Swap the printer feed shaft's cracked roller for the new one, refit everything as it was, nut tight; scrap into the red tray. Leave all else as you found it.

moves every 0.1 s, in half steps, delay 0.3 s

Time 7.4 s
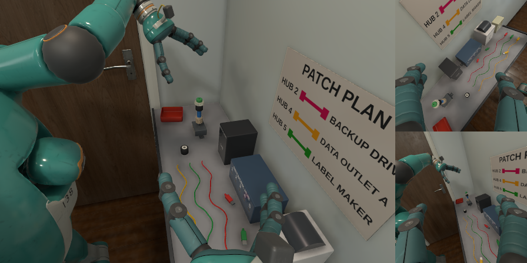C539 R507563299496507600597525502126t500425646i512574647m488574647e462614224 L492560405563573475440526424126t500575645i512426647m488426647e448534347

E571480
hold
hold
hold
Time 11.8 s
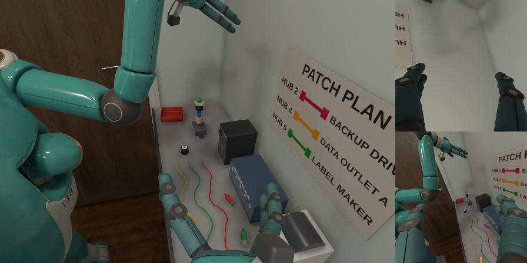C539 R507563299496507600597525502126t500425646i512574647m488574647e462614224 L512531414553547571440461570126t500575645i512426647m488426647e455573364

L537548441565524553500e487554516
L534556453568520558500e488556525
L523556477571512563500e486554541
L510554515579502567500e486554565
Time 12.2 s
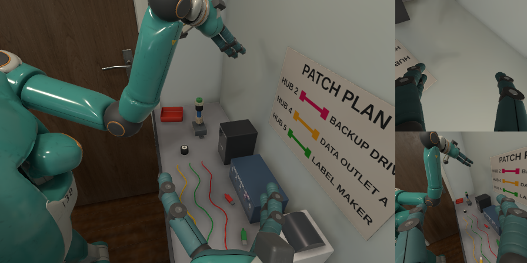C539 R507563299496507600597525502126t500425646i512574647m488574647e462614224 L521538401552531580477415548126t500575645i512426647m488426647e453584367

L493542558583488570500e482552592
L478532592579474567500e479544608
L464514604572466560500e473532614
L456504602567462556500e466524614
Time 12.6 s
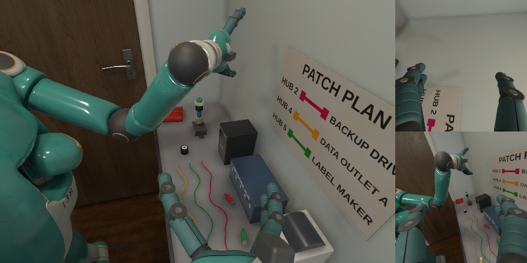C539 R507563299496507600597525502126t500425646i512574647m488574647e462614224 L523548401546509588519402500126t500575645i512426647m488426647e451592375

L451502598562460557500e458520613
L448502591561456558500e449514611
L448500581562454557500e443506608
L452496568564456556500e435502604
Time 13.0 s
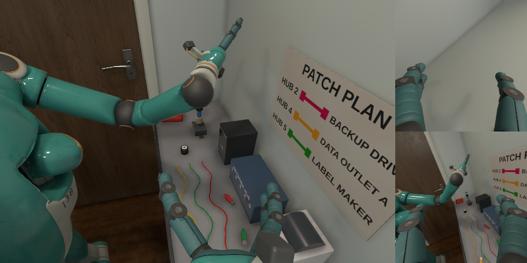C539 R507563299496507600597525502126t500425646i512574647m488574647e462614224 L515550423526475593564432464126t500575645i512426647m488426647e445600399

L463484552568462555500
L484466523576474552500e426490591
L509454489576490545500e435488572
L525452459569506538500e450488551
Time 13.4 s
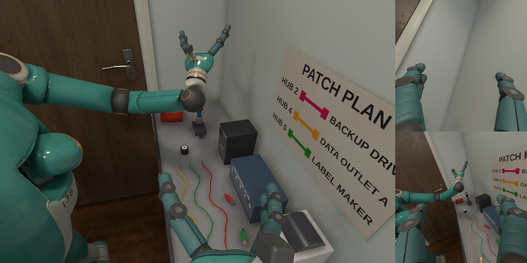C539 R507563299496507600597525502126t500425646i512574647m488574647e462614224 L503548440516437576596491472126t500575645i512426647m488426647e429602428

L533458442560516532500e461490536
L535466433553520529500e470490527
L534480429548522528500e476492521
L529488428546520529500e477492520
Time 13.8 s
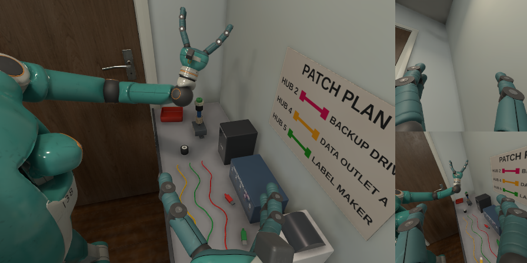C539 R507563299496507600597525502126t500425646i512574647m488574647e462614224 L507539435535416540593529478126t500575645i512426647m488426647e419600439

L526498427547518531500e476490518
L522512432547516531500e478492517
L519518439545514530500e478490517
L516532446544510533500e480490516
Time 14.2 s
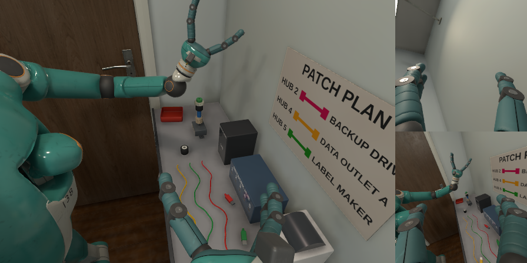C539 R507563299496507600597525502126t500425646i512574647m488574647e462614224 L515535417560420499579559482126t500575645i512426647m488426647e412598444

L514538452546506532500e478488517
L509548460544504533500e480488516
L507554471542502534500e480488516
L504558481542500534500e481488515
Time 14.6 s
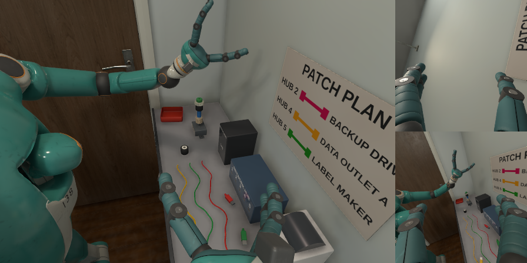C539 R507563299496507600597525502126t500425646i512574647m488574647e462614224 L519540405573438473564577497126t500575645i512426647m488426647e409596447

L501562490541498533500e481488515
L497564499538494532500e481486515
L494564509538492532500e482488512
L491560518537492530500e482486512
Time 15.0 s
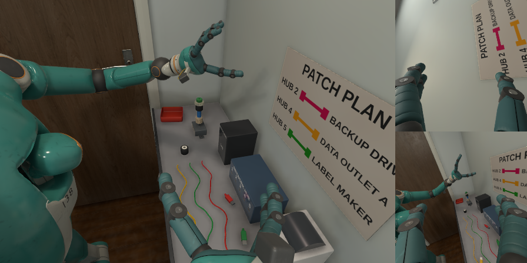C539 R507563299496507600597525502126t500425646i512574647m488574647e462614224 L520555399586472456541587526126t500575645i512426647m488426647e404594450

L487560528536490531500e483488511
L485558534533488531500e483490511
L481552539532486529500e485488510
L479550543531484528500e484490508
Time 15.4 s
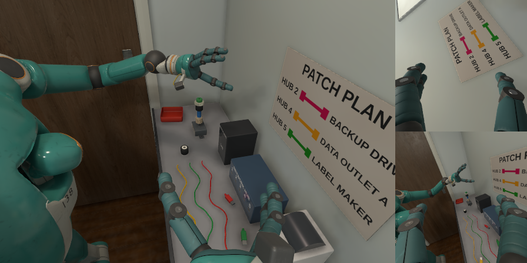C539 R507563299496507600597525502126t500425646i512574647m488574647e462614224 L519567402591501458521585549126t500575645i512426647m488426647e401592452

L475544548530484526500e486490507
L471540551528484527500e486490507
L471536553527482525500e488490508
L469530555525482522500e488490508
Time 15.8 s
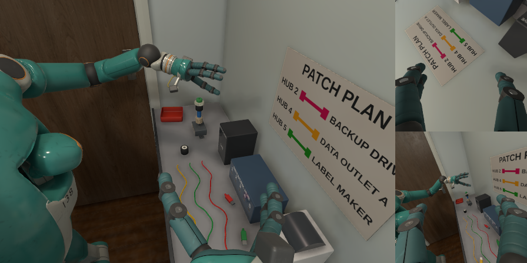C539 R507563299496507600597525502126t500425646i512574647m488574647e462614224 L514579411591529472498573568126t500575645i512426647m488426647e397590454

L466528554523482523500e489492505
L465520552522482522500e491492504
L466516550519482518500e491490504
L465518548519482518500e490494507
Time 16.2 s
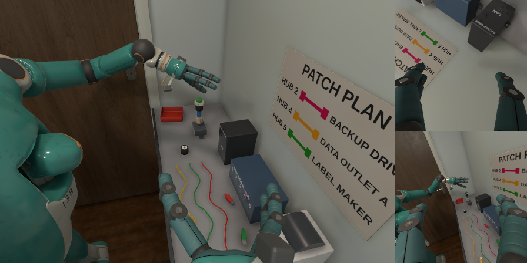C539 R507563299496507600597525502126t500425646i512574647m488574647e462614224 L506588425586551493474554580126t500575645i512426647m488426647e393588456

L464508546518482517500e492492506
L466508542514484514500e493492504
L467504541513484513500e492492503
L467506537513484513500e494494502
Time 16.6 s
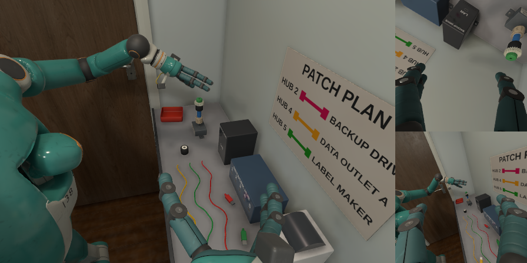C539 R507563299496507600597525502126t500425646i512574647m488574647e462614224 L499591434579561510459540582126t500575645i512426647m488426647e392587457

L469498533512486511500e497494502
L471502529509488510500e497496502
L475500527509488510500e497496502
L477498523508488509500e497494502
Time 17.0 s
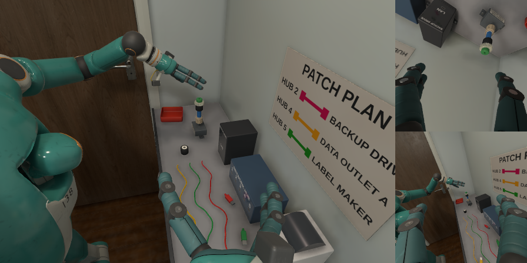C539 R507562299496507600597525502126t500425646i512574647m488574647e462614224 L492592443571566525447527580126t500575645i512426647m488426647e390585458

L479498519507490507500e497496502
L482500517506492506500e497498502
L487498513505494504500e497498502
L490498509502496503500e498498501
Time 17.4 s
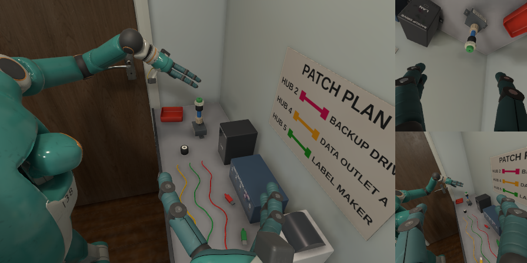C539 R507563299496507600597525502126t500425646i512574647m488574647e462614224 L486592449564569535439518577126t500575645i512426647m488426647e389584458

L492498506501496502500
L495500503
hold
hold
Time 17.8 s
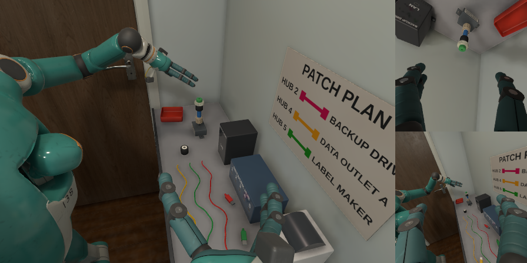C539 R507563299496507600597525502126t500425646i512574647m488574647e462614224 L483592451560570539435514575126t500575645i512426647m488426647e388584459

L503502501501500502500t500499500i500501500m500501500
L504504502499502506500t500491500i500509500m500509500
L509508506495506511500t500488500i500512500m500512500
L518514512491508518500t500489500i500511500m500511500
L524522515489512527500t500492500i500511500m500511500
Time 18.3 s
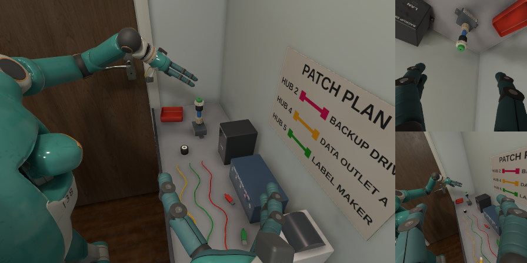C539 R507563299496507600597525502126t500425646i512574647m488574647e462614224 L483592452559570540434513574126t500575645i512426647m488426647e388584459

L527524518487514531500t500493500i500511500m500511500
L527524518485514532500t500494500i500511500m500511500
L529524519485514532500t500494500i500511500m500511500
L529524519486514533500t500494500i500511500m500511500
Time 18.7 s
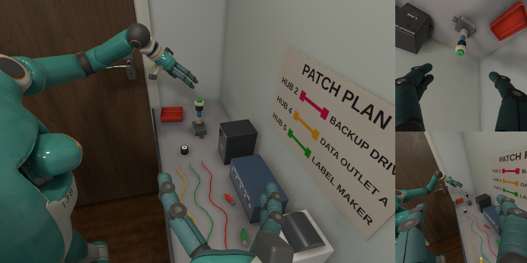C539 R507563299496507600597525502126t500425646i512574647m488574647e462614224 L486595454552579532438509578104t500562646i512440647m488440647e393582458

L531524520486514533500t500493500i500511500m500511500
L531524520488514532500t500492500i500511500m500511500
L531524520487514531500t500491500i500510500m500510500
L532526522487512531500t500491500i500505500m500505500
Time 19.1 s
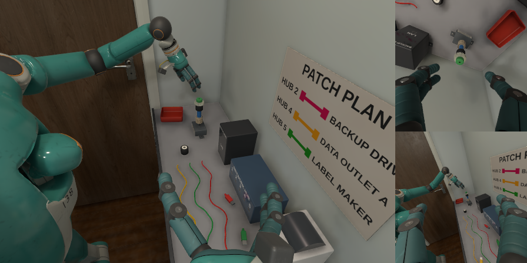C539 R507563299496507600597525502126t500425646i512574647m488574647e462614224 L492601457534592518445504583083t500554646i512454647m488454647e405578456

L528536520487512528500t500491500i500504500m500504500
L523548516490510524500t500490500
L512550511496506515500t500494499i500507499m500507499
L506540506499502506500t500498500i500501500m500501500
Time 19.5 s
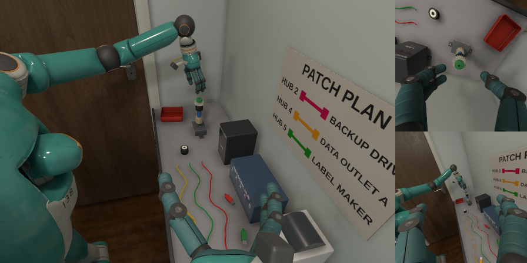C539 R507563299496507600597525502126t500425646i512574647m488574647e462614224 L498606461512599505454501589062t500544646i512465647m488465647e421572449

L501524504t500498500i500499500m500499500
hold
hold
hold
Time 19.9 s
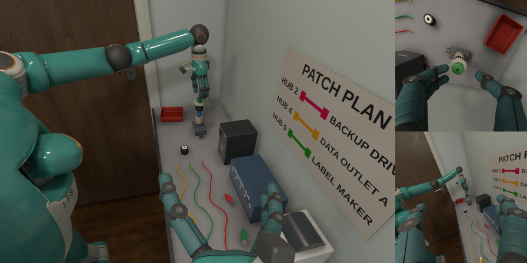C539 R507563299496507600597525502126t500425646i512574647m488574647e462614224 L501616463500600500459500591049t500536646i512470647m488470647e431570441

L500500500500542500500t500494500i500505500m500505500
L500500500501584502500
L500500500501600502500t500498500i500501500m500501500
L500500500500602500500t500492498i500506499m500506499
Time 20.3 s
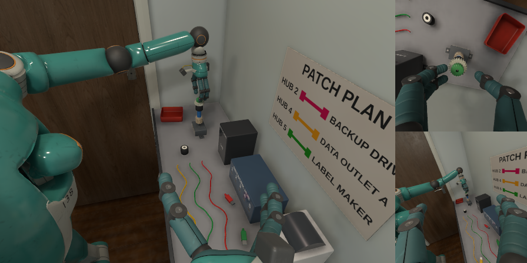C539 R507563299496507600597525502126t500425646i512574647m488574647e462614224 L501617463500600500461500592049t500534646i512467647m488467647e431571441

L500500500500602500500t500498500i500501500m500501500
L500500500501602502500t500493498i500505499m500505499
L500500500501602502500t500502500i500500501m500500501
L500498500500596500500i500499500m500499500
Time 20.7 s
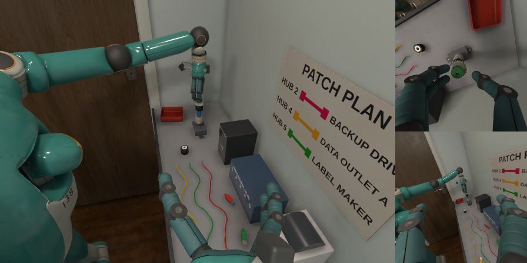C539 R507563299496507600597525502126t500425646i512574647m488574647e462614224 L501617463500600500534500594037t500527645i512473646m488473646e430570442

L500500500500560500500i500499500m500499500
L500500500500522500500
hold
hold
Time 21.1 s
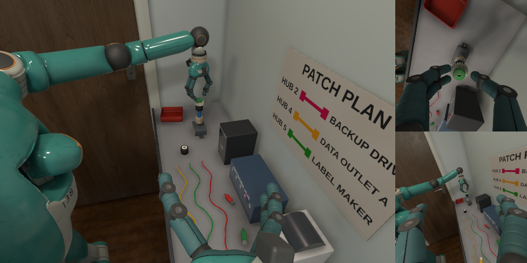C539 R507563299496507600597525502126t500425646i512574647m488574647e462614224 L501617463500600500587500550037t500527645i512473647m488473647e430569442

L500508493t500497500i500504500m500504500
L503516486t500496500
L502518489i500505500m500505500
L501512494t500496500i500504500m500504500
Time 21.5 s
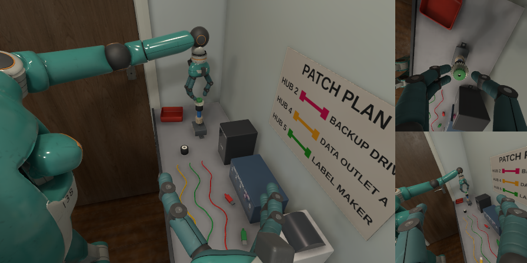C539 R507563299496507600597525502126t500425646i512574647m488574647e462614224 L501617463500600500588500547037t500528645i512473646m488473646e430569442

Lt500496500i500504500m500504500
Li500504500m500504500
Lt500496500i500504500m500504500
Lt500496500i500504500m500504500
